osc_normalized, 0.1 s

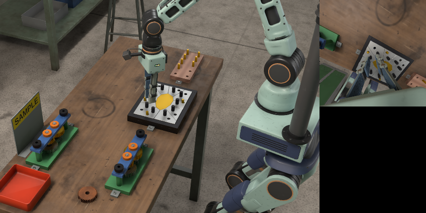R 424 174 98, 0 0 -100, 79 -61 0, 21. Base. Camera -248 1374 1126, 37 -70 -62, -87 -49 3

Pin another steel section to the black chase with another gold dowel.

[0.020, -0.138, 0.002, 0.000, 0.000, 0.000, 0.70, 0.000, 0.000, 0.000]
